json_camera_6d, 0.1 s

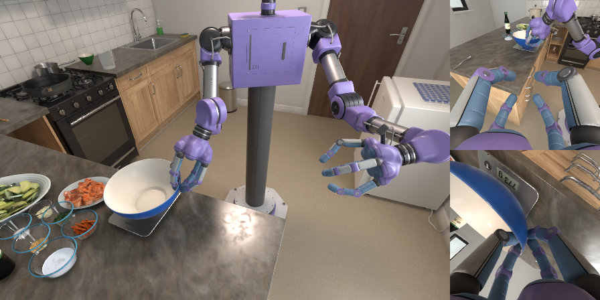R -154 120 784, -41 90 13, 77 42 -47, 5, tips 0 -9 178, 15 1 178, 4 16 176, -11 -1 178. L 310 66 691, -93 28 24, -24 -96 16, 61, tips 0 40 179, 40 1 178, 0 -40 179, -40 0 178. Camera 1579, -4 -79 -61
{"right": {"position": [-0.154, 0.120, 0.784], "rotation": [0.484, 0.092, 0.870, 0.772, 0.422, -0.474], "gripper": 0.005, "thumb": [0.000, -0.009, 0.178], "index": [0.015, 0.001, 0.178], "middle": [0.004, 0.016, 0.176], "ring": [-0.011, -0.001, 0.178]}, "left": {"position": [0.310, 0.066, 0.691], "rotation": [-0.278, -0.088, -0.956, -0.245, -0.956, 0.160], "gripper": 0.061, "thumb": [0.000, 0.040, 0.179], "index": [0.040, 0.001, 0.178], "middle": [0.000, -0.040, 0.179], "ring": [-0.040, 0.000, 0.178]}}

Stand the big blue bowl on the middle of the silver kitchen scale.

{"right": {"position": [-0.164, 0.121, 0.783], "rotation": [0.485, 0.091, 0.870, 0.771, 0.426, -0.474], "gripper": 0.000, "thumb": [0.001, 0.013, 0.163], "index": [-0.016, -0.001, 0.155], "middle": [-0.009, -0.011, 0.159], "ring": [0.021, 0.001, 0.154]}, "left": {"position": [0.310, 0.066, 0.691], "rotation": [-0.279, -0.088, -0.956, -0.245, -0.956, 0.160], "gripper": 0.061, "thumb": [0.000, 0.040, 0.179], "index": [0.040, 0.000, 0.178], "middle": [-0.001, -0.040, 0.179], "ring": [-0.040, 0.000, 0.178]}}
